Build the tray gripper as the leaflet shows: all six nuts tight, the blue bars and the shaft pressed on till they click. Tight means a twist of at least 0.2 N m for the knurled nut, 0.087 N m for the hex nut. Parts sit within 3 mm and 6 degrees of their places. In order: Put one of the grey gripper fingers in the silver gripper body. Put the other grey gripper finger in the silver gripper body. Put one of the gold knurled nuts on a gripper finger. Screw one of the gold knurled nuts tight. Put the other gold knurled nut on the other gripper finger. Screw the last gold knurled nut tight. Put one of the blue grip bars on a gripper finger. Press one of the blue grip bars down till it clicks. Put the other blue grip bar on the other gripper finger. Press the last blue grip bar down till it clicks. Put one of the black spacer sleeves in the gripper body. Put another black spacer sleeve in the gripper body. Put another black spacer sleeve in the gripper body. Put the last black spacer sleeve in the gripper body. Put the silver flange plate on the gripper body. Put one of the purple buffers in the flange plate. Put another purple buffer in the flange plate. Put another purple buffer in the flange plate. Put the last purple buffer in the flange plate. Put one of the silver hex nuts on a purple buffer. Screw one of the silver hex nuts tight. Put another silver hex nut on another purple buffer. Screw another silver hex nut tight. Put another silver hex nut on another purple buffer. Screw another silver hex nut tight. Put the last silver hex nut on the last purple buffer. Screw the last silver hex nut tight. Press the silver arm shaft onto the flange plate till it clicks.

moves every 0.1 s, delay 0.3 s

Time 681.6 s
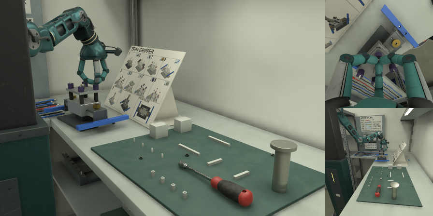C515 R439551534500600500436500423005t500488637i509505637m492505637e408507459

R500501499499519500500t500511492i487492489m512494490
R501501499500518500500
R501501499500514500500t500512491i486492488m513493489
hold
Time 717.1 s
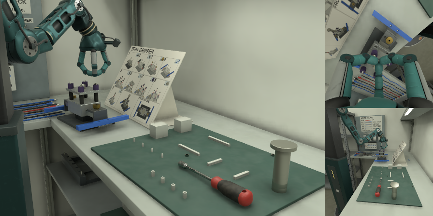C515 R439543532500600499428500430005t500489636i509505636m491505636e404512464

R484501523501493500500
R491501512501496501500
hold
hold
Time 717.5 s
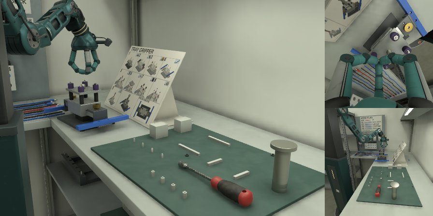C515 R428544547501600499441499419005t500489636i509505636m491505636e402507473

hold
R500500500
hold
R500504500
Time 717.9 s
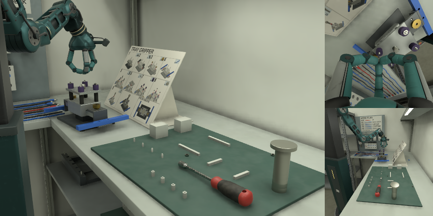C515 R426544551500600500444500417005t500489636i509505636m491505636e402506475

R500510499
R501514499
R501513499500500499500
R500510500
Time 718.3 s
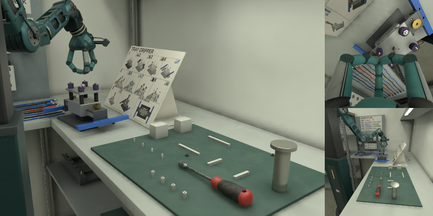C515 R426545551500600500444500417005t500489636i509505636m491505636e402506475

R499508500
R500505500
R500503500
hold
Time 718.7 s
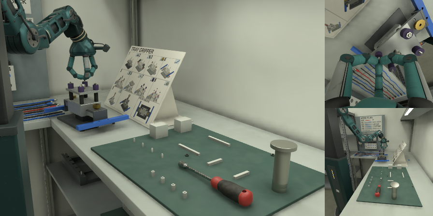C515 R426550550500600500444500417005t500489636i509505636m491505636e401507473

hold
R500503500500522500500t500504498i494496496m506497496
R500503500500544500500t500505498
R499503500500555500500
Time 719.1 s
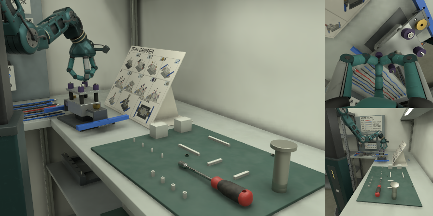C515 R426551550501600500444500417005t500489635i510506636m491505636e401507473

R499503500500557500500
R499503500499557500500
R499503500499557500500
R499503500499557500500
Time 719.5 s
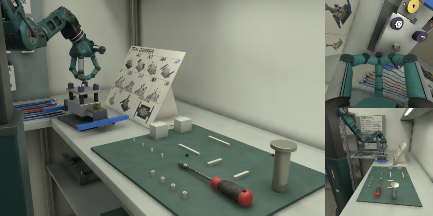C515 R426551550500600500412500453005t500489636i510506636m491505636e399504478

R499503500500556500500
R499503500499551500500
R499503500499544500500
R499503500499537500500
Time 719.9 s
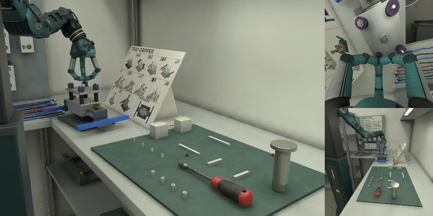C515 R426551550500600501405500531005t500489636i510506636m491505636e400493490

R499502500500522500500
hold
hold
R499502500499500501500
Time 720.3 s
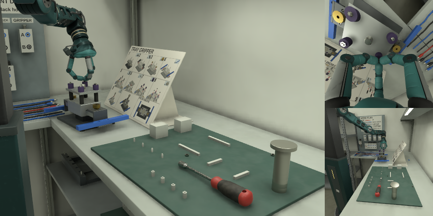C515 R426551550501600500443500582005t500489636i510506636m491505636e404478502

R499502500499497501500t500502499i497498498m503498498
R499502500500483501500t500499500i501500500m499500500
R499502500500468500500
R499502500500458500500t500498500i502501500m498501500
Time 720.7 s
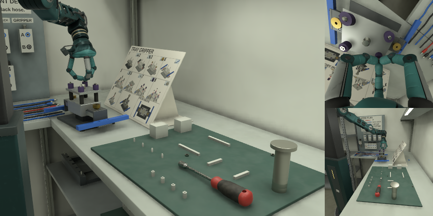C515 R426551550501600500448500586005t500489636i510506636m491505636e405475503

R499501500500450500500t500497500i503502500m497502500
R499501500500444500500i502501500
R500500499500442499500t500498500
R500500499500442499500
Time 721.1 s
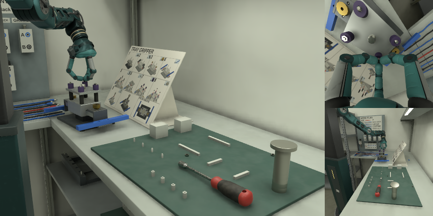C515 R426551550500600500420500560007t500488636i510506636m490506636e402486496

R500500499500442500500
R501500499500441500500t500500501
R501500499501441500500i501500501
R501500500501449500500m499500501
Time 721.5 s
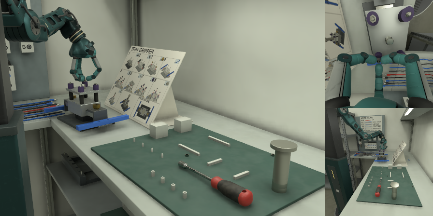C515 R426551550500600499401500484012t500485636i512507636m488507636e399500483

R501500501501470500500
R501500501501489500500
hold
R499500499
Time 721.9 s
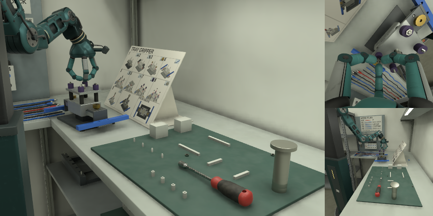C515 R426551550501600499444500417013t500485637i512507636m488507636e401507473

hold
hold
hold
Rt500501500i499499500m501499500
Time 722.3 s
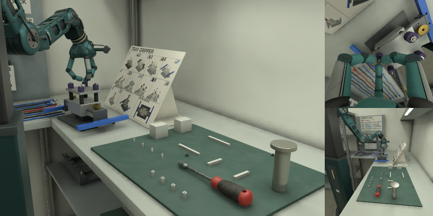C515 R426551551501600500452501412013t500485637i513507637m487507637e402508472

Rt500505500i496497500m505497500
hold
Rt500505500i495497500m505497500
R500500500499501500500t500500499i499499499m501500499
R500501500499505500500t500502498i496498497m503498497
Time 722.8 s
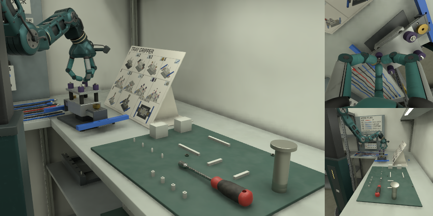C515 R426551550501600500452501412011t500487637i512507637m488507637e402508472

R500501500500523500500t500503497i495497495m505497495
R499501500500544500500m505497496
R499501500500555500500
R499501500500558500500i496498497
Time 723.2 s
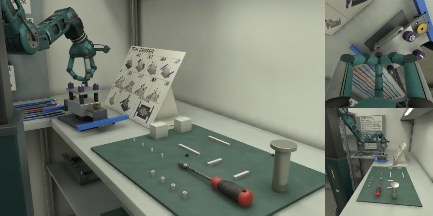C515 R426551550501600500449500414006t500489636i510506637m491505637e402507473

R499501500500558500500
R500501500500559500500
R500501500499559499500
R500501500499558499500
